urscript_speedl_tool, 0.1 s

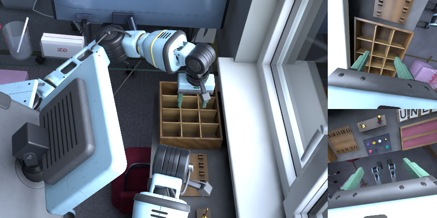R 70 969 452, 0 100 0, 1 0 -100, 110. L 169 1069 866, 1 100 0, -100 1 -1, 70. Base. Camera 1228, 6 79 61, 100 -7 0

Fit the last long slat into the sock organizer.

speedl(in_tool([0.000, 0.000, 0.000, 0.00, 0.00, 0.00]), a=5) # right
rq_move(0) # right
speedl(in_tool([0.032, 0.059, -0.007, 0.00, 0.00, 0.00]), a=5) # left
rq_move(93) # left
set_base([0.000, 0.000, 0.00])
